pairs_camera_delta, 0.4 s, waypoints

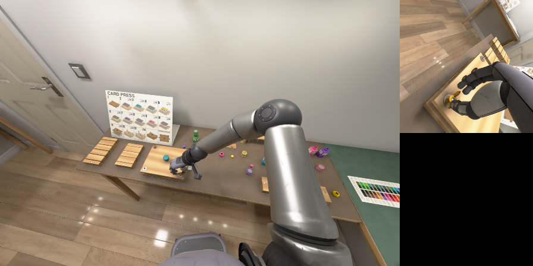R -99 189 642, 0 65 76, -100 -4 3, 19, tips 13 23 104, 20 55 105, 5 55 105, -8 33 56. Base. Head -5 49. Camera 1494, 0 -66 -75

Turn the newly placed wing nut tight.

position x=+6 y=-1 z=+1 rotation rx=-0.3 ry=-42.6 rz=-49.2 grip=-5 thumb thumb_x=+0 thumb_y=+2 thumb_z=+0 index index_x=+0 index_y=-2 index_z=+0 middle middle_x=+0 middle_y=-1 middle_z=+1 ring ring_x=+0 ring_y=+0 ring_z=+0
